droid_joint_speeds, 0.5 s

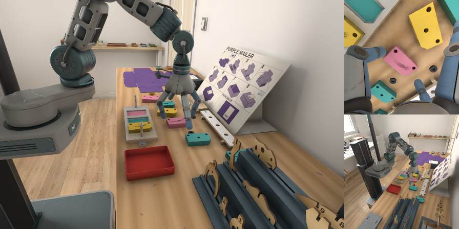R joints -39 56 21 107 0 52 -19, 549 -7 851, 0 0 -100, 100 3 0, 95, tips 0 -57 158, 124 0 138, 0 57 158, -124 0 138. Torso joints 519. Base. Camera 357 -639 1186, 23 86 -46, 97 -23 5

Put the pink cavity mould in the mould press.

[0.00, 0.00, 0.04, 0.02, 0.00, -0.05, 0.00, 0.41, 0.000, 0.000, 0.000, 0.000, 0.000, 0.000, 0.000, 0.000, 0.000, 0.000, 0.000, 0.000, 0.000, 0.000, 0.000, 0.000]
